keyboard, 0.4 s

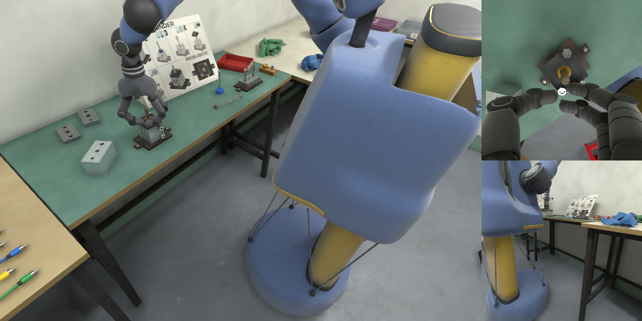R -294 529 715, -1 100 -1, 98 1 18, 8, tips 0 -18 159, 15 19 161, -15 7 157. Base. Camera 1420, 3 69 72, 100 -4 0

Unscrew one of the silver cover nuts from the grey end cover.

> a5 w1 e44 z3 thumb 0 3 -1 index 0 -4 -1 middle 0 4 3
